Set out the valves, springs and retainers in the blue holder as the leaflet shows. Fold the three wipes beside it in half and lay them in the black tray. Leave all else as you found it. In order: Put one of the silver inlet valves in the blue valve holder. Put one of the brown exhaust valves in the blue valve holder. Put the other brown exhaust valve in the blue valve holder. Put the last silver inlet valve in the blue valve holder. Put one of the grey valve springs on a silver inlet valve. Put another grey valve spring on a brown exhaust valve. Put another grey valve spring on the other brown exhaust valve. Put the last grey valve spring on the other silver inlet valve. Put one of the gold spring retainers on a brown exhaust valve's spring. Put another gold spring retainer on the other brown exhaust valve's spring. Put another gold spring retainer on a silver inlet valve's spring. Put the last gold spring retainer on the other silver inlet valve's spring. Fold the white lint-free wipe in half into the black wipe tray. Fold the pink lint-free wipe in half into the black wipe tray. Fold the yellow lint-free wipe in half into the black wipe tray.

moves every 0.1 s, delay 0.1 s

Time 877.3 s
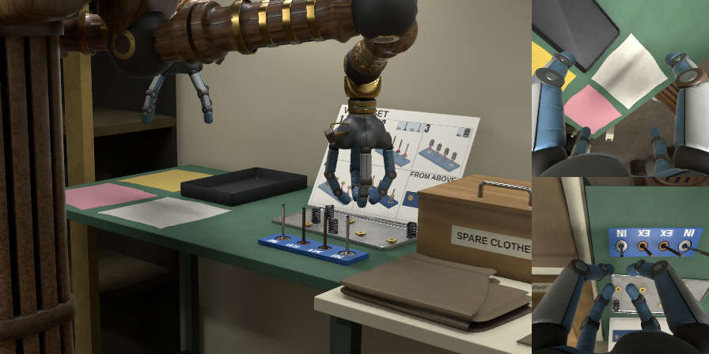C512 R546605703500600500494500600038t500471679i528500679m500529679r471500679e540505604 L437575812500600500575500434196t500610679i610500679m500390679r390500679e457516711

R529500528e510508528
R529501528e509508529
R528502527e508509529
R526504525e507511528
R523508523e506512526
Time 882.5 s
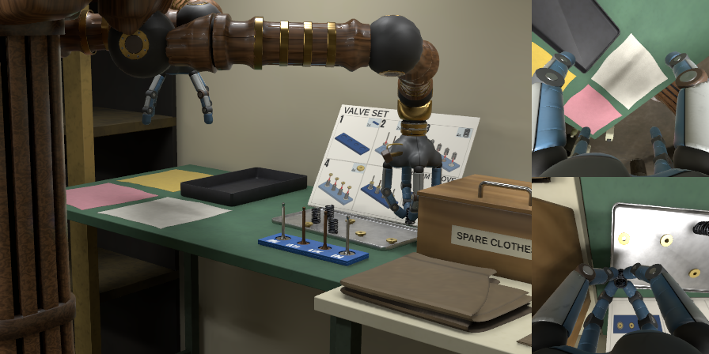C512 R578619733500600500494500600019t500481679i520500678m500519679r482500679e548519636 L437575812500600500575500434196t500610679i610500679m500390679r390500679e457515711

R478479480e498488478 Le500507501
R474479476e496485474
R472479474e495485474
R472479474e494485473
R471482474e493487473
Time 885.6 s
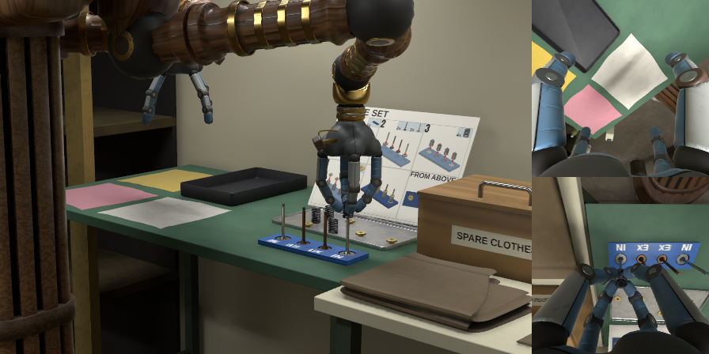C512 R538609696500600500494500600019t500481679i521500679m500520680r482500679e536506597 L437575812500600500575500434196t500610679i610500679m500390679r390500679e457517712

R499518500e503511503
R499518500e503512502
R499517500i491500495m500491495e503513502
R498516499t500507497i490500495m500490495r510499495e503512504
R498514500
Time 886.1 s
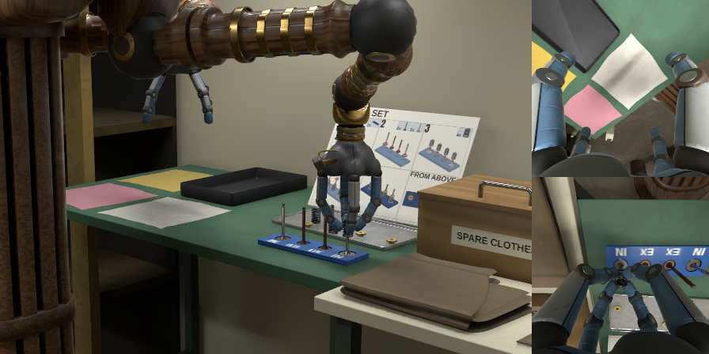C512 R538620696500600500494500600019t500481679i520500678m500519679r482500679e538513599 L437575812500600500575500434196t500610679i610500679m500390679r390500679e457516712

R498511500t501508496i489501494m500489494r512500494
R499507500
R499505500
R498505500
R498504500
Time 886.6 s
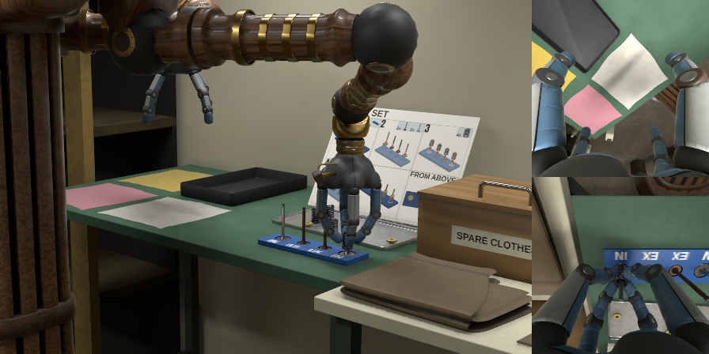C512 R538626696500600500494500600019t500481679i520500678m500519679r482500679e539517599 L437575812500600500575500434196t500610679i610500679m500390679r390500679e457516711

R499503500
R499502500
hold
hold
hold
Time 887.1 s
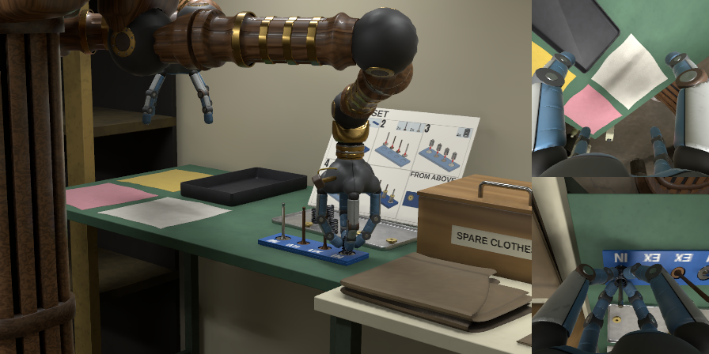C512 R538628696500600500494500600019t500481679i520500678m500519679r482500679e539518599 L437575812500600500575500434196t500610679i610500679m500390679r390500679e457516711

Rt500504498i494500497m500494497r506500497
Rt500501500i499500500m500499500r501500500
Rt500499500i501500500m500501500r499500500
Rt500498500i501500500m500501500r499500500
Rt500498499i502500499m500502499r498500499
Rt500497499i502500499m500502499r497500499
Rt500493500i508500500m500508500r491500500
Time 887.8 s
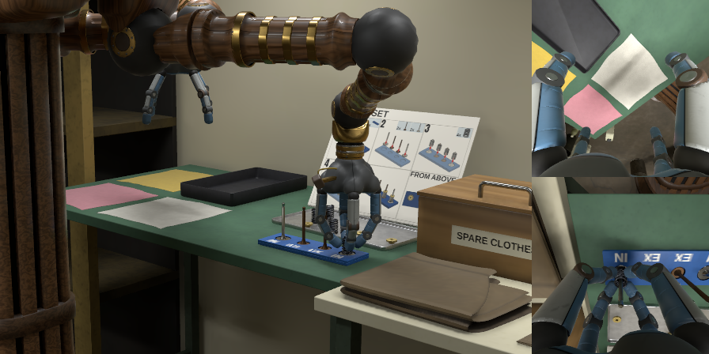C512 R538628696500600500494500600024t500478678i523500678m500522679r479500679e539518599 L437575812500600500575500434196t500610679i610500679m500390679r390500679e457516711

Ri507500500m500507500r492500500
Ri504500500
Ri501500501
hold
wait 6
R498494500
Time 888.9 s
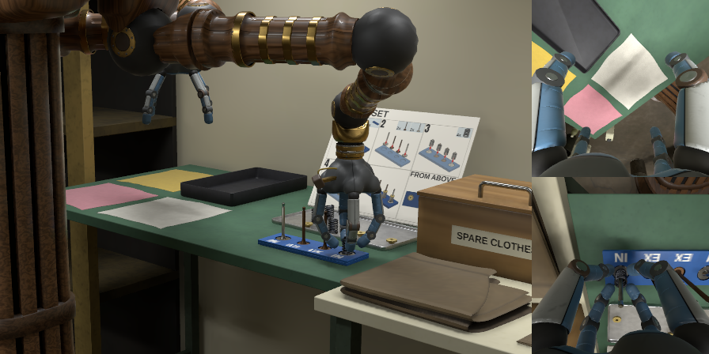C512 R538628696500600500494500600037t500472679i529500679m500529679r471500679e539518599 L437575812500600500575500434196t500610679i610500679m500390679r390500679e457516711

R498489500
R499482500
R499476500
R499472500
R498471499e497482497
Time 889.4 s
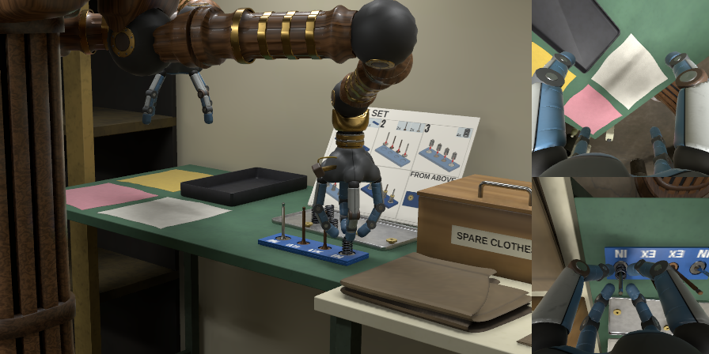C512 R538619696500600500494500600037t500472679i529500679m500529679r471500679e538512598 L437575812500600500575500434196t500610679i610500679m500390679r390500679e457516711

R498472500e498482499
R499473502e499486502
R499479512e503489509
R497486523
R496492533
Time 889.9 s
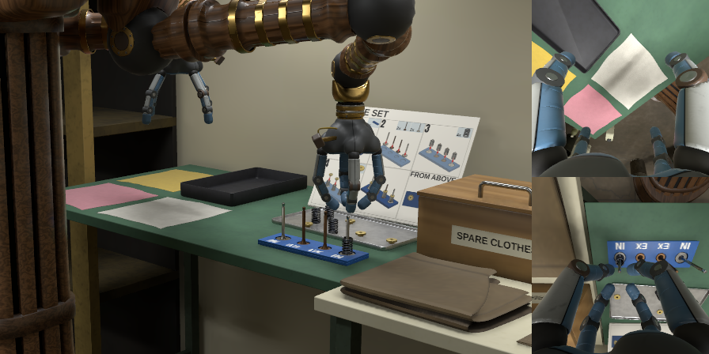C512 R538606699500600500494500600037t500472679i529500679m500529679r471500679e538504601 L437575812500600500575500434196t500610679i610500679m500390679r390500679e457517712

R495497540
R494500542
R495501541e512505542
R495504537
R495508533
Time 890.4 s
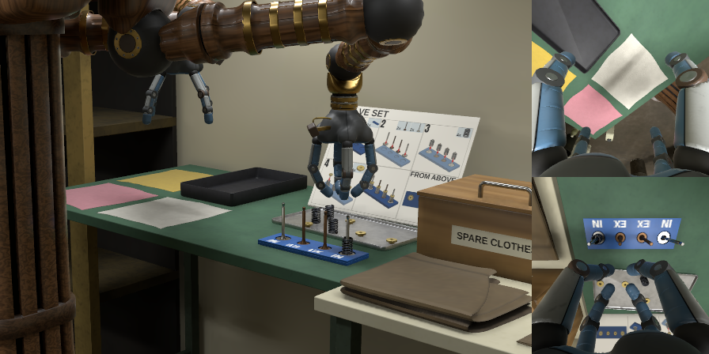C512 R536605721500600499494501600037t500472679i529500679m500529679r471500679e546507624 L437575813500600500575500434196t500610679i610500679m500390679r390500679e457516711

R496512529
R497515527
R496516526
R496516525e502512528
R496517521
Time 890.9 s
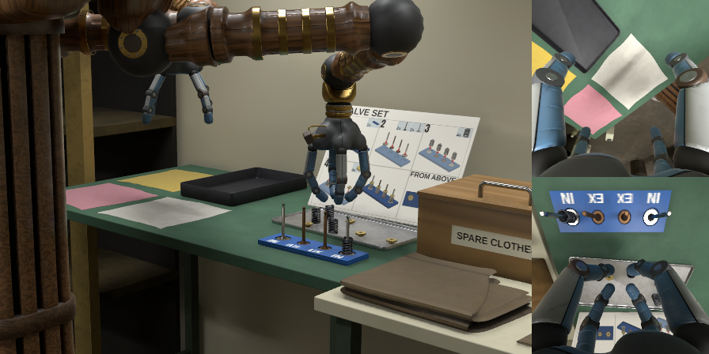C512 R535612736499600499494501600037t500472679i529500679m500529679r471500679e548513637 L437575812500600500575500434196t500610679i610500679m500390679r390500679e457516711

R497516516
R498516509
R498518504
R499518501
R499517500e499510503
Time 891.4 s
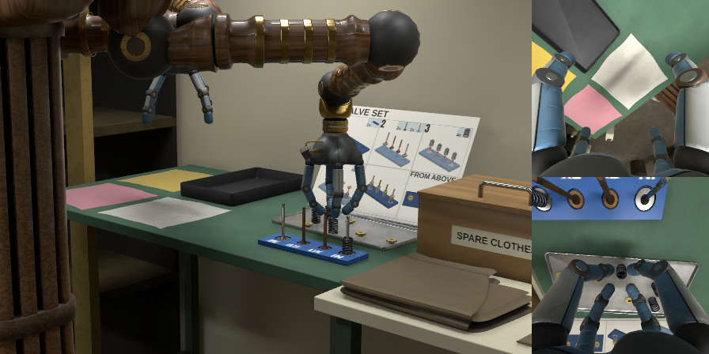C512 R534624744500600499494501600037t500472679i529500679m500529679r471500679e548522646 L437575812500600500575500434196t500610679i610500679m500390679r390500679e457517711

R498514500
R498510500
R498505500
hold
R499499499
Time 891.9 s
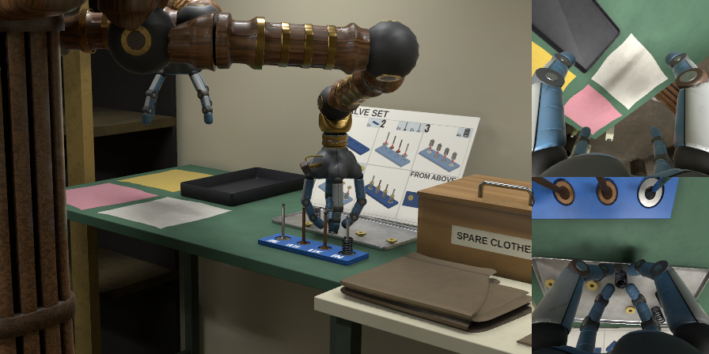C512 R534630744500600500494500600037t500472679i529500679m500529679r471500679e548524647 L437575812500600500575500434196t500610679i610500679m500390679r390500679e457516711

hold
hold
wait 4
R498498501t500502500i497500500m500498500r502500500
R498499502t500505500i494500500m500495500r505500500
R498499502t500505500r505500500
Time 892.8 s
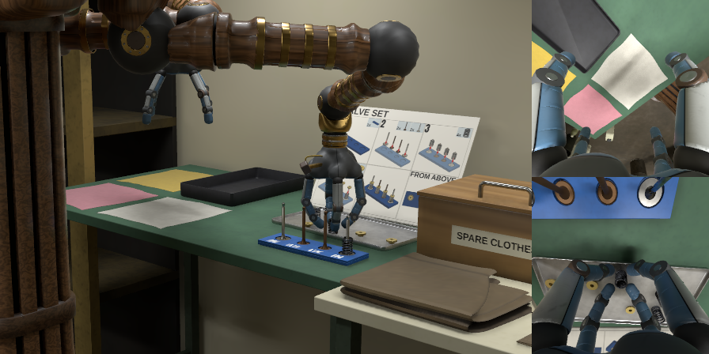C512 R534630744500600500494500600036t500473679i528500679m500528679r472500679e548524647 L437575812500600500575500434196t500610679i610500679m500390679r390500679e457516711

Rt500505500i494500500m500495500r505500500
Rt500505500i494500500m500495500r505500500
Rt500505500i494500500m500495500r505500500
Rt500505500i493500499m500494500r506500500
Rt500501499i497500498m500498499r502500499
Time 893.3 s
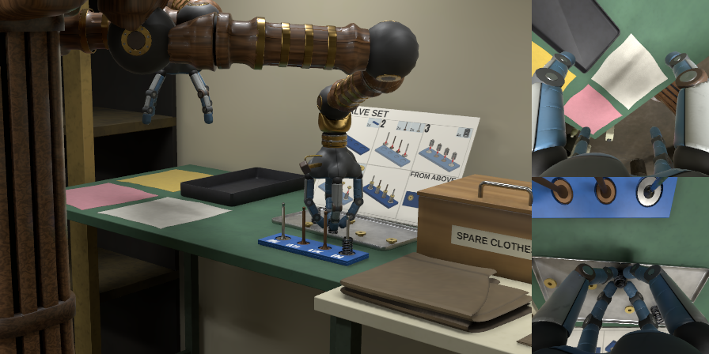C512 R534630744500600500494500600021t500481680i519500680m500521680r479500680e548524647 L437575812500600500575500434196t500610679i610500679m500390679r390500679e457516711

Rt500504497i493500496m500494496r506500496
Rt500507496i489500494m500490494r511500494
Rt500508495i487500493m500488493r513500493
Rt500508496
hold
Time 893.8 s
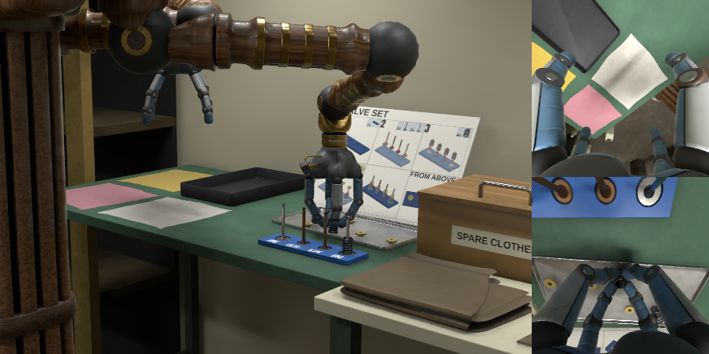C512 R534630744500600500494500600019t500482678i518500679m500520678r480500679e548524647 L437575812500600500575500434196t500610679i610500679m500390679r390500679e457516711

R499496499
R499492500m499489495
R498486500
R498480500
R498477499e501487497
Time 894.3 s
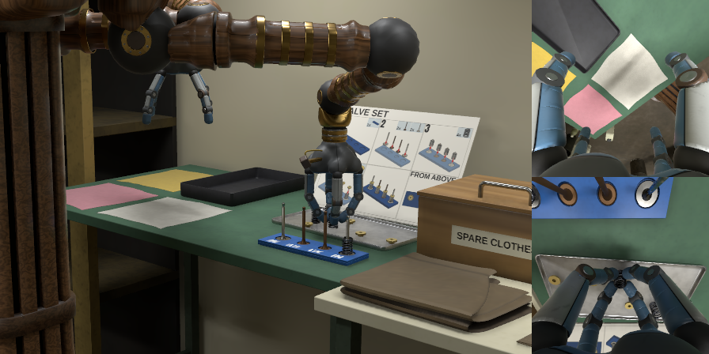C512 R534624744500600500494500600019t500482678i518500679m500520679r480500679e548521646 L437575812500600500575500434196t500610679i610500679m500390679r390500679e457516711

R498477496e500485496
R497477490e500487489
R496477483e499486484
R495477477
R493476472
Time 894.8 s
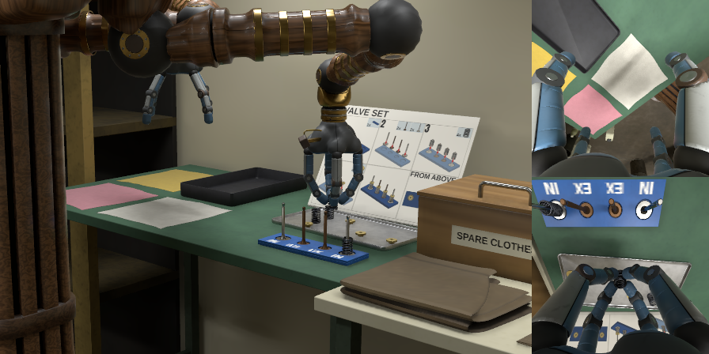C512 R533612737500600500494500600019t500482678i518500679m500520679r480500679e548512638 L437575812500600500575500434196t500610679i610500679m500390679r390500679e457517711

R493476469
R493480468
R493485467e495489469
R493490467e494491469
R492495467e493494469
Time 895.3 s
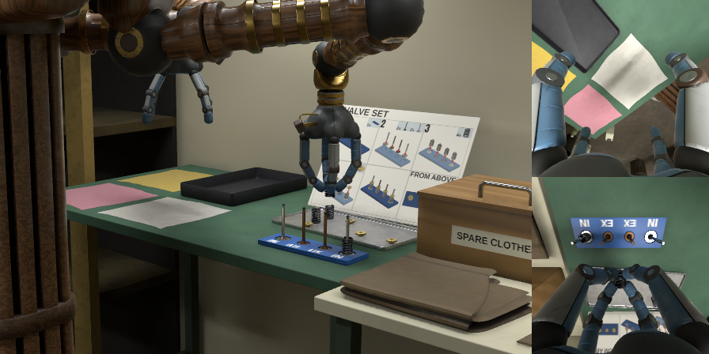C512 R529602719501600500494500600019t500482678i518500679m500520679r480500679e544504620 L437575812500600500575500434196t500610679i610500679m500390679r390500679e457516711

R492498467e492498470
R494500473e493499476
R495504480e495502484
R496506488e497502492
R497507495
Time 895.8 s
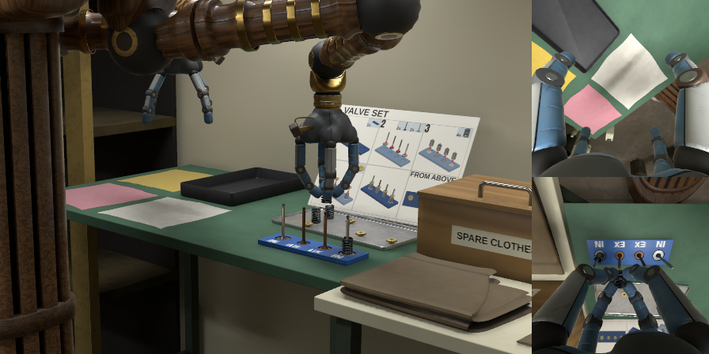C512 R527604706500600500494500600019t500482678i518500679m500520679r480500679e541504607 L437575812500600500575500434196t500610679i610500679m500390679r390500679e457516711

R499505499
R499502500
hold
hold
hold
hold
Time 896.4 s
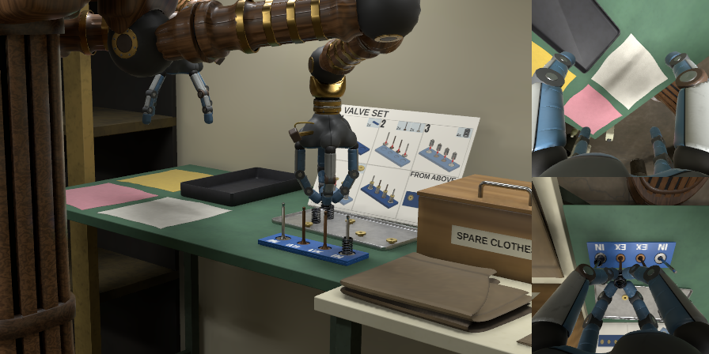C512 R527605705500600500494500600019t500482678i518500679m500520679r480500679e541505607 L437575812500600500575500434196t500610679i610500679m500390679r390500679e457516711

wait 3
Ri488501494m498488494r512499494
R499503500
R498508500
R498513500
R499516500
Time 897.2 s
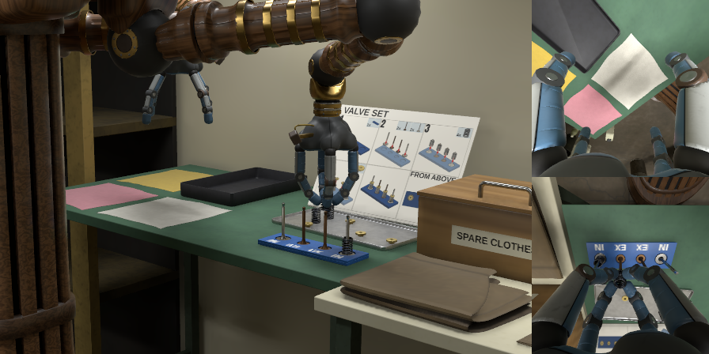C512 R527608706500600500494500600019t500481678i518501679m499520679r480500679e541507608 L437575812500600500575500434196t500610679i610500679m500390679r390500679e457516711

R498517499
R498517499
R498518500e503511504
R498517500
R498516500
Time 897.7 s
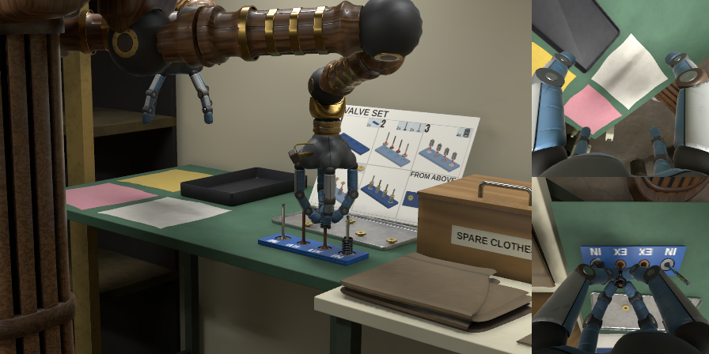C512 R527617705500600500494500600019t500481678i518501679m499520679r480500679e542513609 L437575812500600500575500434196t500610679i610500679m500390679r390500679e457516711

R498515500
R499510500
R499506499
R499504499
R498505500
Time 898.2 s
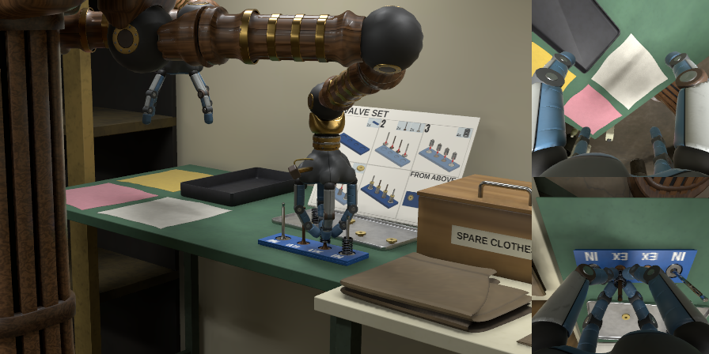C512 R526625705500600500494500600019t500481678i518501679m499520679r480500679e543518610 L437575812500600500575500434196t500610679i610500679m500390679r390500679e457516711

R498505500
R499504500
Ri489500494m500488494
hold
hold
